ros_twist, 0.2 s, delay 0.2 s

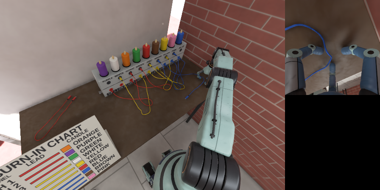R 388 -586 6, 0 -1 -100, -89 -45 0, 50, tips 0 -33 134, 29 16 134, -29 17 134. Base. Head -28 54. Camera 38 176 710, 52 -28 -81, -47 -88 0

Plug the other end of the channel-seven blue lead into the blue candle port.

twist: {linear: {x: 0.001, y: 0.000, z: 0.023}, angular: {x: 0.00, y: 0.00, z: 0.00}}
gripper: {position: 0.050}
thumb: {thumb_x: 0.000, thumb_y: 0.000, thumb_z: 0.000}
index: {index_x: 0.000, index_y: 0.000, index_z: 0.000}
middle: {middle_x: 0.000, middle_y: 0.000, middle_z: 0.000}
cmd_vel: {linear: {x: 0.000, y: 0.000}, angular: {z: 0.00}}
head: {pan: 0.00, tilt: 0.00}
